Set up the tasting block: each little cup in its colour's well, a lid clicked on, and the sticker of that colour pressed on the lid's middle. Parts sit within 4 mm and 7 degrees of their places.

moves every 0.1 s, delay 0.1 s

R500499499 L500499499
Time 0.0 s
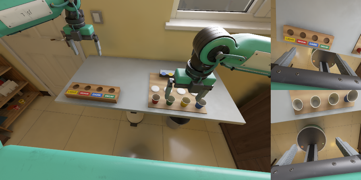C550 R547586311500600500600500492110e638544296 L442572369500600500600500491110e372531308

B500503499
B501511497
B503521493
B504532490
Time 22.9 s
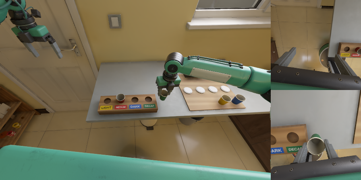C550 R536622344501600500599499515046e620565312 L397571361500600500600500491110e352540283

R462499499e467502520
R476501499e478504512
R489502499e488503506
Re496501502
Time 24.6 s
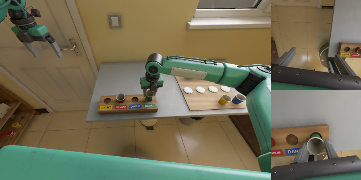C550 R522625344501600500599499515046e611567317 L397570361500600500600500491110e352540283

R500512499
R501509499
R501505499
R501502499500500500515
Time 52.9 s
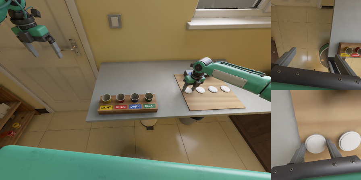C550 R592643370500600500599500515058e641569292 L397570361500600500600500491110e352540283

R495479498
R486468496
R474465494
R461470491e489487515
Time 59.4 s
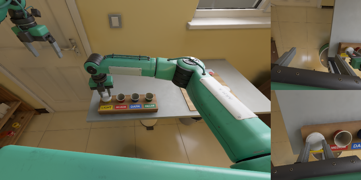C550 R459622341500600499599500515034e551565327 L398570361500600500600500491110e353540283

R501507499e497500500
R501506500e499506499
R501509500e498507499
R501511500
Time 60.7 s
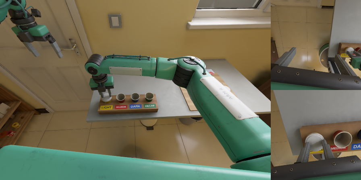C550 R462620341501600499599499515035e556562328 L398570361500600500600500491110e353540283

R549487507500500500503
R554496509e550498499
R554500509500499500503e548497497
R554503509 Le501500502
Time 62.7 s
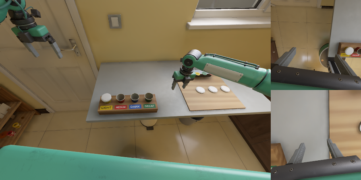C550 R572629363500600500599500515062e638565297 L397571361500600500600500491110e352540283

R554508508500500500505e513502484
R554507509e511503485
R553509508e509503487
R548510507e506501492
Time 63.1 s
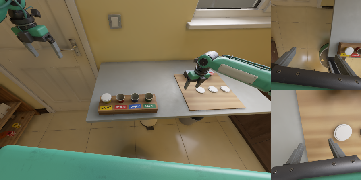C550 R596633367500600499599500516070e645566289 L397570361500600500600500491110e352540283

R543510507
R531508505
R517506502
R507503500
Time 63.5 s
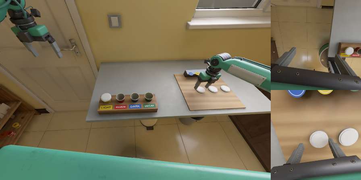C550 R614637371500600499599500516070e647566285 L397570361500600500600500491110e352540283

hold
hold
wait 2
R499499499
R498499499
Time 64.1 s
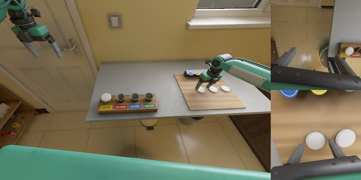C550 R615638371500600500599500516070e647567285 L397570361500600500600500491110e352540283

hold
hold
hold
R500504499
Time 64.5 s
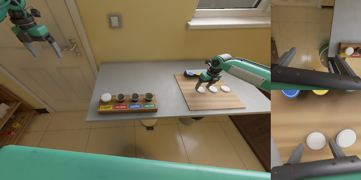C550 R615638371500600500599500516070e647567285 L397570361500600500600500491110e352540283

R500509499
R500510500
R501509500
R501506499
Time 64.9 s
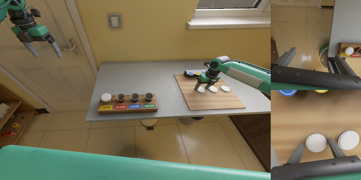C550 R615642371500600499599500516070e647568285 L397570361500600500600500491110e352540283

hold
hold
hold
R500499499500500499486
hold
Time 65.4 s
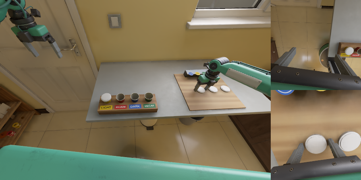C550 R615643371500600500599500516070e646569285 L397570361500600500600500491110e352540283

hold
hold
R499496499
R496491498
R486487496
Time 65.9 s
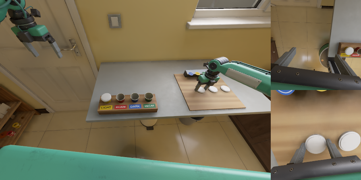C550 R615642371501600499599499516058e646568285 L397570361500600500600500491110e352540283

R471485493
R458485491e494496509
R451485490e492494512
R447487489500500501500e490496514
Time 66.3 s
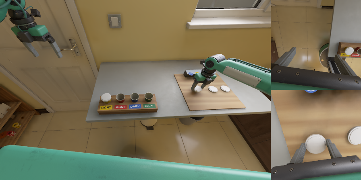C550 R603637369501600500599499516058e646567287 L397570361500600500600500491110e352540283

R447488489e487499517
R447488489e484499520
R448488489e482500521
R448489488e480500522
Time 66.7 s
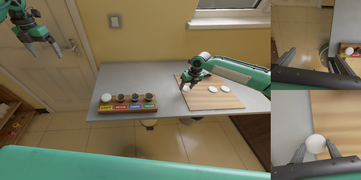C550 R580632364501600500599499515058e641565294 L397570361500600500600500491110e352540283

R448489488e478499523
R447489488e476498524
R447488489e474498524
R447489489e470499525
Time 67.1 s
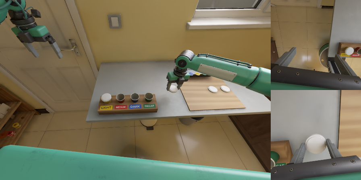C550 R557627359501600500599499515058e631564303 L397570361500600500600500491110e352540283

R447489488e467499525
R448489488e465499524
R449488488e463498523
R449489488e461497522
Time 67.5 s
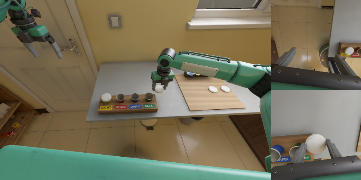C550 R531622353501600500599499516058e614564316 L397571361500600500600500491110e352540283

R448489489e458497521
R449489489e456498519
R448491488e455497517
R447493487500501501500
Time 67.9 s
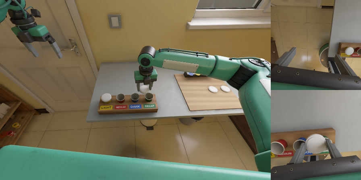C550 R508617348501600500599499515058e595561324 L397570361500600500600500491110e352540283

R447495488
R451500489
R457508490
R469513492
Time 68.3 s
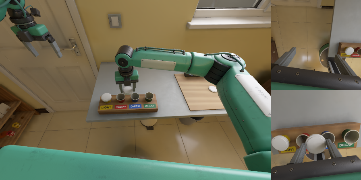C550 R488616344501600500599499515058e579561328 L397570361500600500600500491110e353540283

R484515495
R496511498
hold
hold
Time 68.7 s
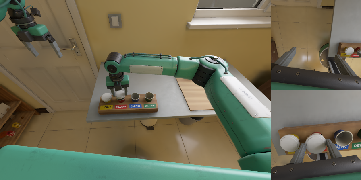C550 R479622342500600500599500515058e571565328 L398570361500600500600500491110e353540283

hold
hold
hold
hold
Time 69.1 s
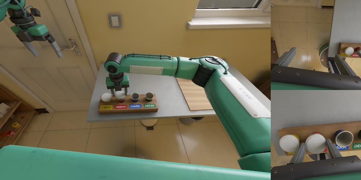C550 R479622342500600500599500515058e571565328 L398570361500600500600500491110e353540283

R502499499
hold
hold
hold
R501503498e499499500
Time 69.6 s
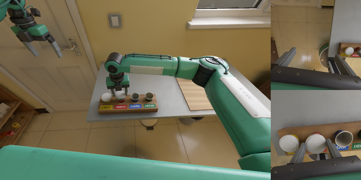C550 R479622342500600500599500515058e571565328 L398570361500600500600500491110e353540283

R502507498
R502508498
R501507499
R500504499
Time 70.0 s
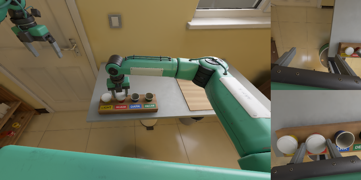C550 R479625342500600500599500515058e572566328 L398570361500600500600500491110e353540283

R501502499500500500505
hold
hold
hold
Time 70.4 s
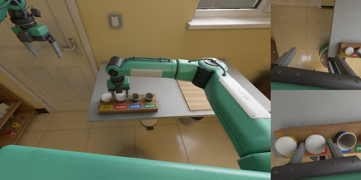C550 R479626342500600499599500515063e572567328 L398570361500600500600500491110e353540283

R501497499
R500491498
R500486498
R501489499
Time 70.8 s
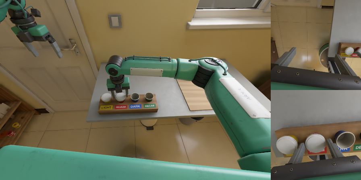C550 R479624342500600500599500515063e571566328 L398570361500600500600500491110e353540283

hold
R501499499
R501499499500500500470
hold
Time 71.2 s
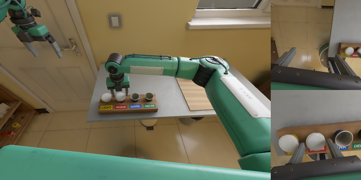C550 R479622342500600500599500515060e571565328 L398570361500600500600500491110e353540283

hold
hold
R501500499
R501503499
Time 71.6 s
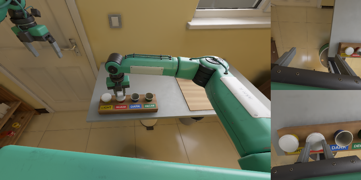C550 R479622342500600500599500515033e572565328 L398570361500600500600500491110e353540283

R501505498
R501507498
R501507499
R501510499
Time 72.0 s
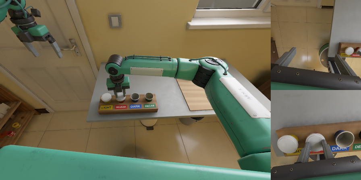C550 R479624342500600500599500515033e571566328 L398570361500600500600500491110e352540284

R501512499
R501512499
hold
hold
R501505499
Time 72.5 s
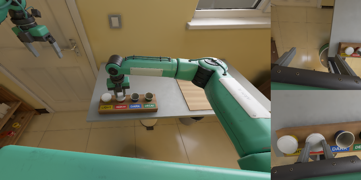C550 R479624343500600500599500515033e571567329 L397570362500600500600500491110e352540284

R503498499
R514489501
R528480503500500500504e526488498
R542483505e536487496
